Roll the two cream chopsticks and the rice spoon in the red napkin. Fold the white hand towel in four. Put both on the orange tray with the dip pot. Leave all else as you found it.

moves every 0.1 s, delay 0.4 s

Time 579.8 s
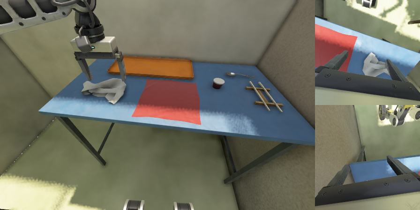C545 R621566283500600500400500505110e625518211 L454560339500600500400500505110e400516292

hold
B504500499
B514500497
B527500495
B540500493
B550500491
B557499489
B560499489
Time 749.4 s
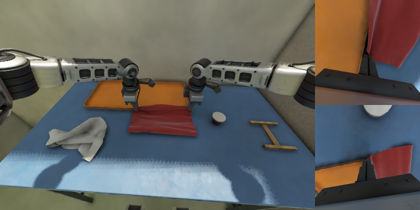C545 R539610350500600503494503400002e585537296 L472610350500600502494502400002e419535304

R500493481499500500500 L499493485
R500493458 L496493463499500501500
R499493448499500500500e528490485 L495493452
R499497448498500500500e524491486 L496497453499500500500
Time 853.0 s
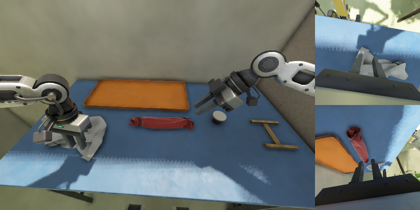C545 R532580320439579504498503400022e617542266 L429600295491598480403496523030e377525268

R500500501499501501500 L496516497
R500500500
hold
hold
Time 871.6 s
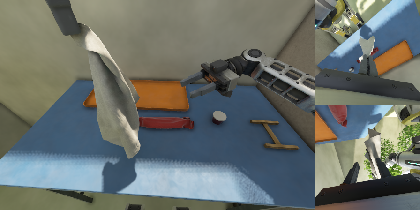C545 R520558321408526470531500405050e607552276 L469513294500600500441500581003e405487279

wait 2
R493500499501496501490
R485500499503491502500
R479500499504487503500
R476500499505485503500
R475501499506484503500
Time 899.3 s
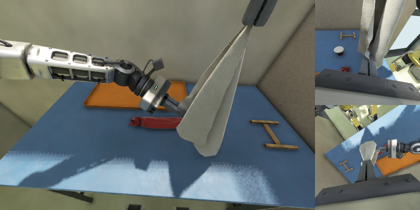C545 R529511294500600500404500527002e590476261 L517570307582548467459507409002e409520299

R501505495500483499500 L476492493501496510500
R501505495500482500500 L476491493502496511500
R502506494500482500500 L476491492502497511500
R502506494500483500500 L475490492502497511500e490481479
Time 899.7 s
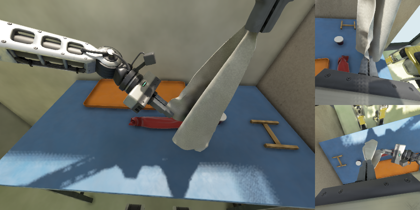C545 R530512291500600500400500501002e592478262 L507567304575561473463504407002e404507292

R501507494499483500500 L475488492502497511500e486488479
R501508494499483500500 L476488491501497510500e487491480
R501508495500483500500 L478488491501497510500e488492481
R502508494500483500500 L479487491502496511500e489493482
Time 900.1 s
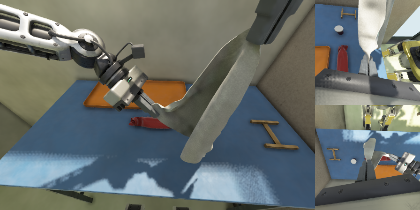C545 R531515289501600500403501477002e594480263 L497564301566572478467501405002e401498285

R502508494500483500500 L480485491502496511500e490494483
R501509494500482500500 L481485490502497511500e492496485
R501510494500482500500 L482486490501497510500e493497487
R501510495500483500500 L484486490501497510500e495497489
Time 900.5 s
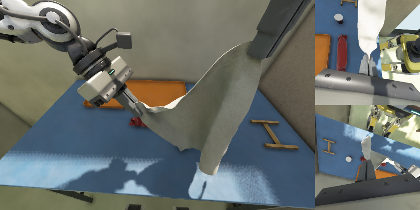C545 R531518287500600500412500453002e596483265 L487558297555582484473499404002e395493276

R502510495500483500500 L485486490502497511500e497497492
R502511494500483500500 L487487490502496511500e499496494
R501512494500483500500 L489488490502496510500
R501512494499483500500 L490489490501497510500
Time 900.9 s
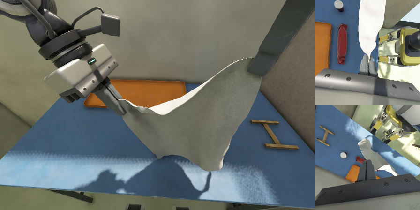C545 R532523284501600500430500428002e599487267 L477551292540591489479498402002e390491268

R502513494499483500500e505508501 L491490490501497511500e506490495
R502514495500482500500e505507500 L492491490502496511500e506493499
R501513494500482500500 L493492490502496510500
R501513494500483500500 L494494491501497510500e508491501
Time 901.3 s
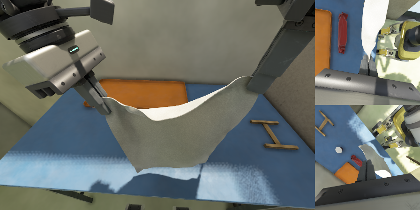C545 R532528281501600500451500413002e601491268 L472545288526596494484498401002e391488264

R502514495500484500500 L495495491501497510500e509492503
R501512496500486501500 L496496492501497509500e509492502
R500509496500489501500 L496496494501497507500
R501505498500494500500 L498498497
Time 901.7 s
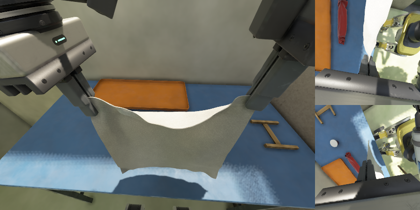C545 R533534278501600500477500403002e603494269 L469542284510599498490499400002e394484264

L500500499500500501500
R500500500 L500500500
hold
hold
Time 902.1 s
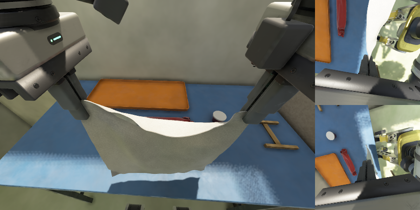C545 R533538277500600500493500400002e604497270 L467540281500600500494500400002e397482264

hold
hold
hold
hold
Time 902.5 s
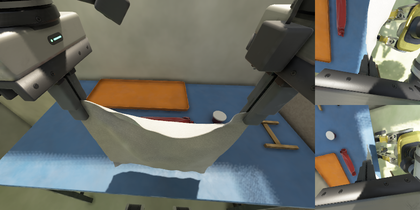C545 R534538277500600500493500400002e604497270 L467540281500600500494500400002e397481264

hold
hold
R500500500500499500500
hold
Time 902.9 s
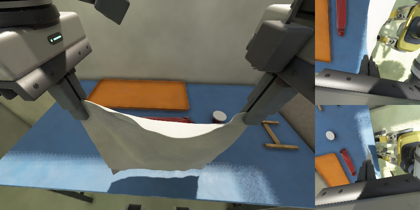C545 R534538277500600500493500400002e604497270 L467540281500600500494500400002e397481264

hold
hold
hold
hold
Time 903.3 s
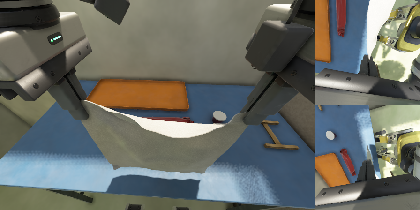C545 R534538277500600500494500400002e604497270 L467540281500600500494500400002e397481264

hold
hold
hold
hold
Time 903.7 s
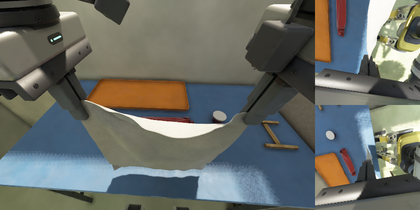C545 R534538277500600500494500400002e604497270 L467540281500600500494500400002e397481264

hold
hold
hold
hold
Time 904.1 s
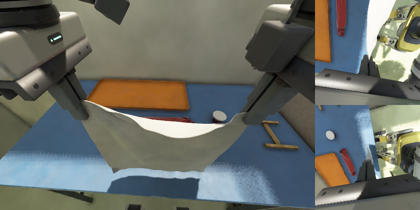C545 R534538277500600500494500400002e604497270 L467540281500600500494500400002e397481264

hold
hold
R503512503 L497512503
R506524508 L495524508
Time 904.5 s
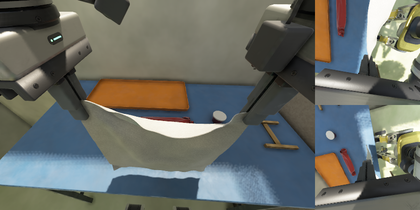C545 R534538277500600500494500400002e604497270 L467540281500600500494500400002e397481264

R506529523 L497529523
R504529536 L500530537e507509521
R503530539 L502530540
R502529536e498515510 L502529536
R502529534e497512509 L502529533
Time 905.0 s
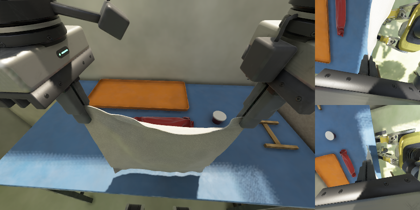C545 R535543278500600500494500400002e606500271 L466545283500600500494500400002e396483266

R502529533 L502529533
R502530533 L502529533
R501530532 L502530532
R501530532 L502530532
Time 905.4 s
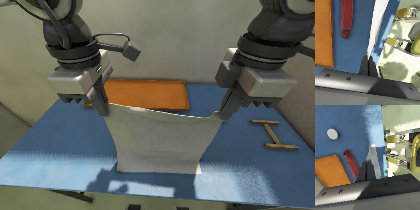C545 R536556294500600499494499400002e606508276 L466558298500600499494499400002e400488276

R502529531 L502529531
R502524527 L501524527e512511514
R501518520 L501518520
R500510510 L501510510
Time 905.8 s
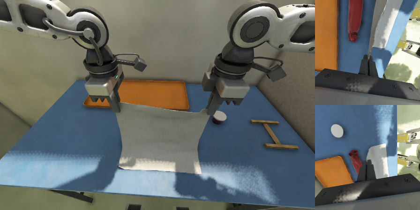C545 R537570309500600499494499400002e604515280 L467572313500600499494499400002e405494285

L500503503
R500500500
hold
hold
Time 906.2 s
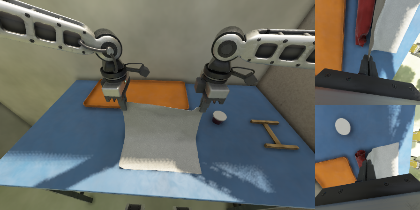C545 R538581321500600500494500400002e600521285 L468583325500600499494499400002e411500293

hold
R500499500
hold
R500499500
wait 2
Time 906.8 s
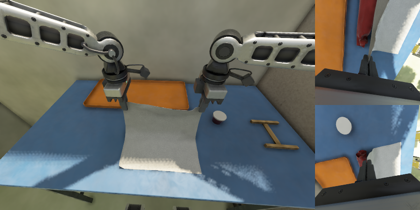C545 R538581321500600500494500400002e600521285 L468583325500600500494500400002e411500293

hold
R499505489 L500504490
R498510477e507500495 L499509478e490505497
R498515466 L498514468e486510497
R497519461 L497519463
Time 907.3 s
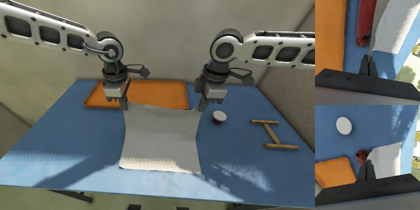C545 R538581321500600500494500400002e600521285 L468583325500600500494500400002e411500293

R498526461 L497524464e491512500
R498529464 L498526466e492518503
R498532466 L498529468e494519505
R498532468 L498529470e495525506
